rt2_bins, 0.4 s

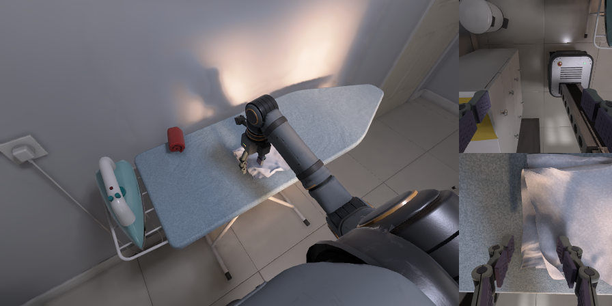R 459 -335 909, 4 1 -100, 0 -100 -1, 55. L 402 337 1197, 0 0 -100, 0 -100 0, 106. Camera 119 -40 1501, 54 -33 -77, -52 -85 0

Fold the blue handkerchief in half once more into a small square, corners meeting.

0 128 128 124 128 128 128 142 128 128 128 128 128 128 0
